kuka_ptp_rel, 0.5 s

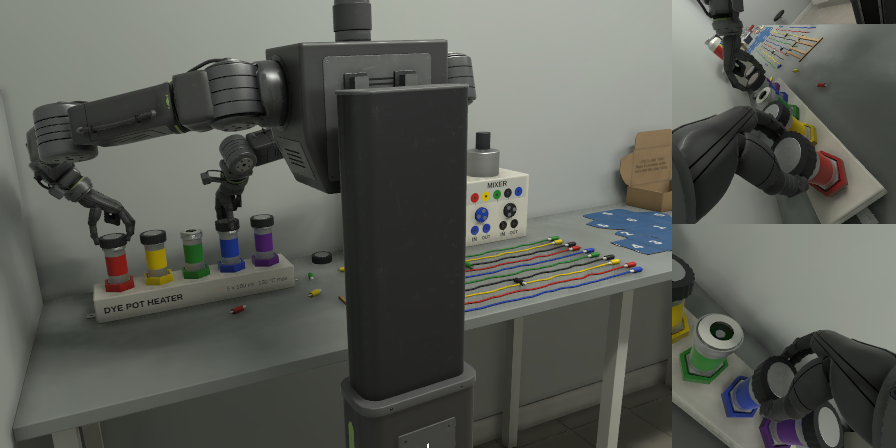R joints 76 -4 -100 84 39 -81 95, 488 147 181, 0 0 -100, 100 4 0, 52, tips 13 7 105, 20 72 105, 5 72 105, -8 34 48, -18 34 43. L joints 73 61 -91 58 129 -80 -106, 502 411 181, 1 -1 -100, 8 100 0, 52, tips 14 -7 105, 20 -72 105, 5 -72 105, -8 -35 47, -18 -35 43. Torso joints 897. Base. Camera -825 453 528, 88 -40 -27, -43 -90 -4

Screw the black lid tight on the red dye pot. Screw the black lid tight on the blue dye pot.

R: PTP_REL {A1 -0.05, A2 -0.02, A3 0.03, A4 -0.08, A5 -0.03, A6 0.02, A7 -0.06}
R: GRIP(37.4)
R: SET_ring({ring_x -0.8, ring_y 1.7, ring_z -1.8})
R: SET_little({little_x -0.3, little_y 0.9, little_z 0.2})
L: PTP_REL {A1 -0.12, A2 -0.46, A3 0.06, A4 -0.80, A5 0.01, A6 -0.56, A7 -0.32}
L: GRIP(37.3)
L: SET_thumb({thumb_x -1.5, thumb_y -0.5, thumb_z 0.0})
